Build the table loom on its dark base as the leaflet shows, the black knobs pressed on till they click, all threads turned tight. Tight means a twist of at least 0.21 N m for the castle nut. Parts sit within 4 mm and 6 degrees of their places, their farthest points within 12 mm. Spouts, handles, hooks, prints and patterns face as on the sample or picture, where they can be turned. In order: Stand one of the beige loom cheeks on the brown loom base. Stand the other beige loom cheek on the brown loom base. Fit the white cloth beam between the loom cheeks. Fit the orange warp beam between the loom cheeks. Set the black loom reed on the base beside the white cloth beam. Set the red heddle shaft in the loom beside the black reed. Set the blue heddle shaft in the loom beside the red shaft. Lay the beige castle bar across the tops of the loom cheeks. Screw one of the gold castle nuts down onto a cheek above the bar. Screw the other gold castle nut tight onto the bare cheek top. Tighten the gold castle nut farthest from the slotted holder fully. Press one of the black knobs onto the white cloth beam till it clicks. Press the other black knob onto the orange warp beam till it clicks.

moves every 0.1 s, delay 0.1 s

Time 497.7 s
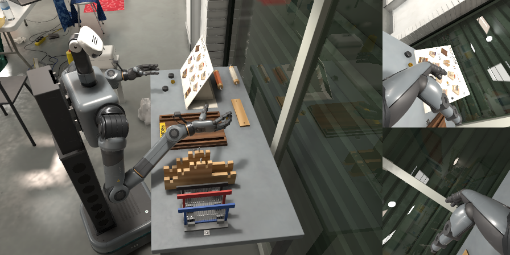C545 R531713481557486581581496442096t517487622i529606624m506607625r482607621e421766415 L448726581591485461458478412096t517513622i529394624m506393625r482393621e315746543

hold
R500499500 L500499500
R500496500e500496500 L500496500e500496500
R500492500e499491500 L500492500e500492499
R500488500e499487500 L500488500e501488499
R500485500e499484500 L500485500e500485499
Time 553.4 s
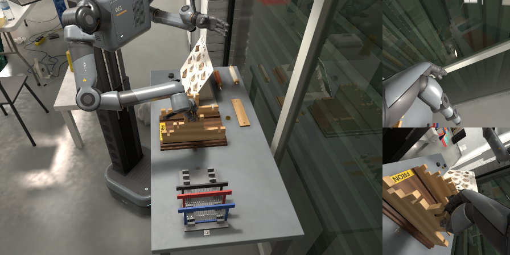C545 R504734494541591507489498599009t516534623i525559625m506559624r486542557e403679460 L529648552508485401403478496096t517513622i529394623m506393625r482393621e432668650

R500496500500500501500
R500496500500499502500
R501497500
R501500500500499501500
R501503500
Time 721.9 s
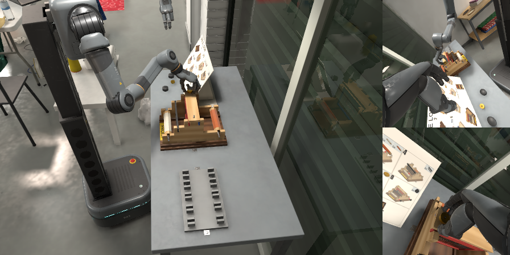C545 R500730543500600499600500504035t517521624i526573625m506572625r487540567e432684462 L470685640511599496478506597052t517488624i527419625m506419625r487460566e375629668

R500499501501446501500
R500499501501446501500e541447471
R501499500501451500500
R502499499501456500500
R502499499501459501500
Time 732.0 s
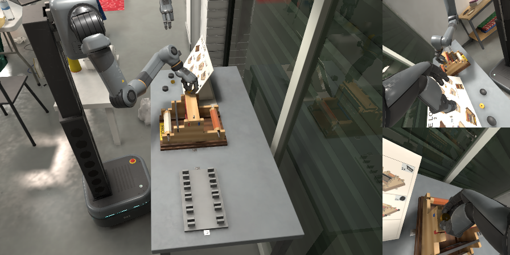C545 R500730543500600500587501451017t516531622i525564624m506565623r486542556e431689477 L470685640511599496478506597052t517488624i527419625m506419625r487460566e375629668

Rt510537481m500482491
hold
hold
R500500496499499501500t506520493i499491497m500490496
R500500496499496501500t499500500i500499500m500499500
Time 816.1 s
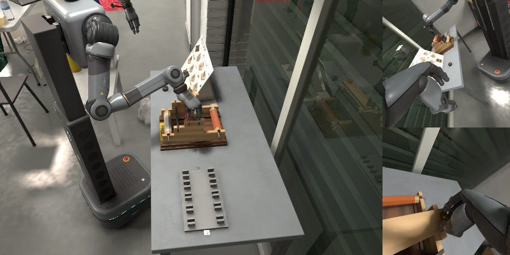C545 R504731494500600500575500434015t515531622i525567624m506560622r486543556e405699471 L408721699511599499451506587052t517488624i527419625m506419625r487460566e337649662

R503500501500500500500t504508498i499495499m500499500
R503500501500497500500t500499500i500501500m500501500
R503499502500494500500t501499500
R502499502501493500500t501499500i500502500m500502500
R502499502501493500500t501499500i500503500m500503500
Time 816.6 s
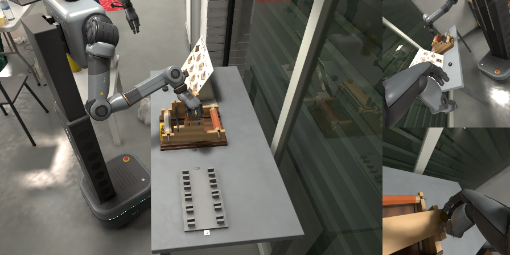C545 R504730494500600500579500438019t514529623i525568624m506561622r486543556e405698470 L409721699511599499451506587052t517488624i527419625m506419625r487460566e337649662

R502499502500494500500t501494500i501506500m500508501r500499502
Rt502492500m500511501r500499505
Rt503492500i500502500m500510501r500499505
Rt502497501i500499500m500504501r500499506
Rr500499505
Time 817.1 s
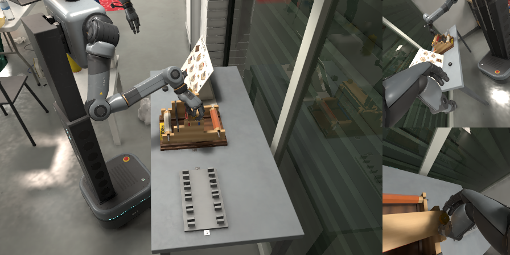C545 R505730494500600500582501443037t517520623i526574625m506573624r487541561e405697468 L409721699511599499451506587052t517488624i527419625m506419625r487460566e337649662

R499500498r500499504
Rt500501500 L501500500
R500500500500499500500t500502500r500500501 L501500500
R500500501500497500500t501514497i500494499m500494498r500500499
R500500500500495500500t500502500i500498500m500498500r500500501
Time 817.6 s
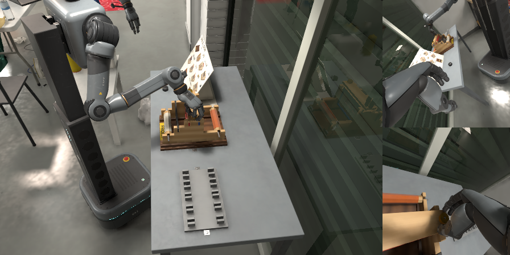C545 R505730494500600500583501444035t517521624i526572624m506572624r487540566e404697468 L409721699511599499451506587052t517488624i527419625m506419625r487460566e337649662

R500500500500495500500t500511498i500494499m500495499r500500499 L499500500
R500500500500497500500t502525492i499488497m500489497r500500498
R500501500500498500500t499497501i500501501m500501501r500500501
Rt500493501i500504501
Rt500491501m500506502r500500502
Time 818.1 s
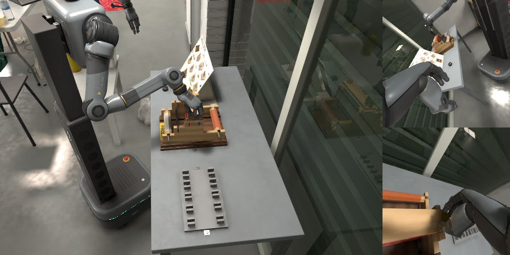C545 R504730494499600500587501450023t517528623i525568624m506567624r487540566e403696466 L409721699511599499451506587052t517488624i527419625m506419625r487460566e337649662

Rt500495500m500503500
Rt500499500m500501500
R500499500t500501500m500499500
hold
Rt500501500i500499500
hold
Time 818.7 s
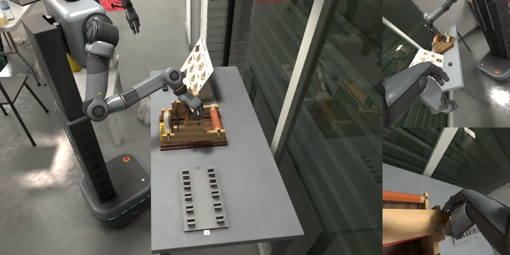C545 R505730494499600500587501450031t517523623i526570625m506570625r487540567e403696466 L409721699511599499451506587052t517488624i527419625m506419625r487460566e337649662

R500500500
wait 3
Rt501511498i500494499m500494498r500500499
Rt500502500i500498500m500498500r500501500
Rt500503500i500496500m500496500r500500501
R500500500t500497501i500501500m500497501
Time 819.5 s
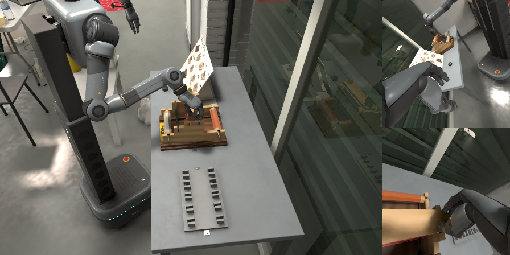C545 R505730494499600500587501450023t517527623i525567625m506566624r487540567e403696466 L409721699511599499451506587052t517488624i527419625m506419625r487460566e337649662

Rt499500500i500499500m500498500r500499500
Rt502522493i499489497m500491496r500500498
Rt505540482i498479493m500483491r500500497
Rt505536484i498481493r500500497
R500500500t506537483i498480493m500483492r500500497
Rt508540479i498477491m500481491r500500497
R500500500500502500500t509544475i498475489m500479489r500500497
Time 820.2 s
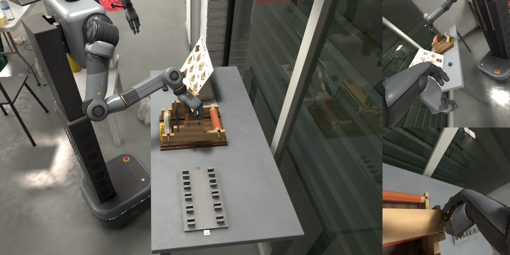C545 R505731494500600500587501450017t515530622i525565624m506563623r487540564e403695466 L409721699511599499451506587052t517488624i527419625m506419625r487460566e337649662

R500500500500508500500t509543475r500500497
R500500500500515500500t509540479i498477491m500481491r500500497
R500500500500524500500t510537482i498479492m500482492e512513523
R500500500500529500500t511533484i498482493m500484492r500501498
R500500500500526501500t512529488i499485495m500487494r500501498e519510520
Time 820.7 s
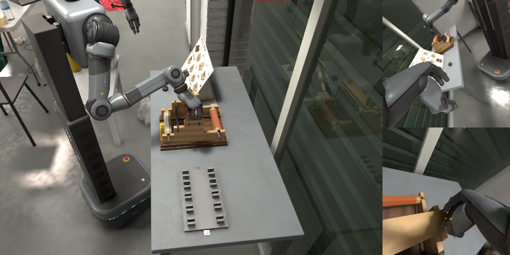C545 R505731494500600500573500432017t511531622i525564624m506564624r487540559e406699472 L409721699511599499451506587052t517488624i527419625m506419625r487460566e337649662

R500500501500520501500t512525491i499487496m500491496e519505508
R500500500500512500500t513522492i499488496m500491496r500501499
R500500499t510521493m500490496
Rt508525490i499486495m500487495r500501499
Rt508533485i498482493m500484492r500501499 L499499499
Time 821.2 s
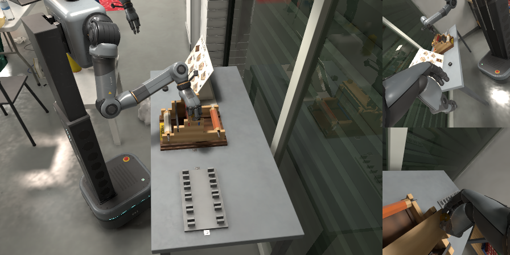C545 R505730495500600500550500413018t516530622i525565624m506564624r487542557e413702478 L409721699511599499451506587052t517488624i527419625m506419625r487460566e337649662

R499500499500501500500t508538481i498479492m500482491
R499500499500506500500t509540479i498478491m500480490
R499500499500512501500t509541478i498477491
R499500499500515501500i498478491
R499500499500514500500t511539480i498479492m500481491
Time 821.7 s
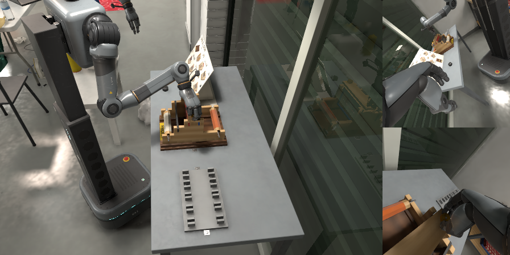C545 R505731495500600500545500411017t515531622i525564624m506564623r486543556e414703481 L409721699511599499451506587052t517488624i527419625m506419625r487460566e337649662

R498500498500509500500t512537482i498481493m500482492
Rt513534484i499483494m500483493
R498500499t513531486i499484494m500485493
Rt511529488i499485495m500488495
Rt509526490i499486495m500491496
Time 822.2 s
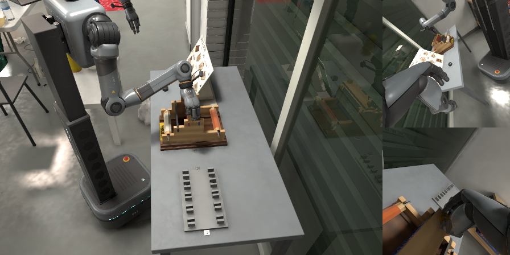C545 R505730494500600500531500405017t516530623i525565624m506562623r486543556e416704485 L409721699511599499451506587052t517488624i527419625m506419625r487460566e337649662

Rt509525490
R501500500500503500500m500492496e504500500
R501500500500508500500t509526490m500491496e507502505
R501500500500511500500t509530487i498483494m500489495
R502500500500512500500t509534485i498481493m500487494
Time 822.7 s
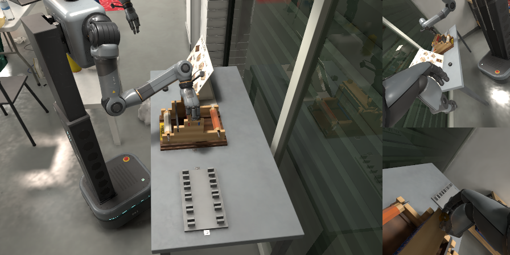C545 R505730494500600500529500404017t516530622i525565624m506563623r486543556e417705485 L409721699511599499451506587052t517488624i527419625m506419625r487460566e337649662

R502500500500510500500t510534484
hold
hold
Rt512538480i498478491m500485493
Rt513545474i498473488m500482491
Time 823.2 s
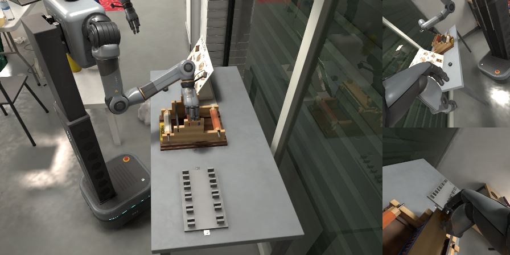C545 R505730494500600500515500401016t515531622i525565624m506561623r486543556e420706489 L409721699511599499451506587052t517488624i527419625m506419625r487460566e337649662

Rt513545472
Rt513548470i497468486m500480490
R503500500501502500500m500481491
R504499499501508500500e502504526
R504500499500514500500e503505545
R503500500500516500500t515549469m500483491e506502547
